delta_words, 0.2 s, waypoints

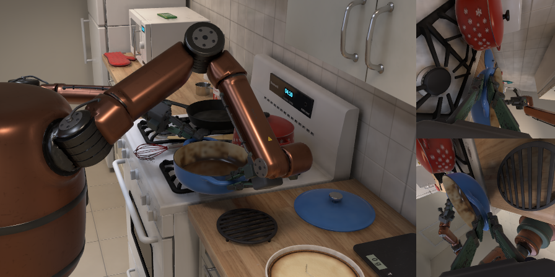R 82 693 1258, -49 59 64, 19 79 -59, 14. L -29 696 1566, 86 36 -36, 16 -87 -47, 13. Camera 1758, 1 41 91, 100 -1 0

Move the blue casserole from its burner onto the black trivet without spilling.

R right 32 up 3 near 60 tipaway 0 close 13 L right 32 up 5 near 59 tipaway 0 close 13
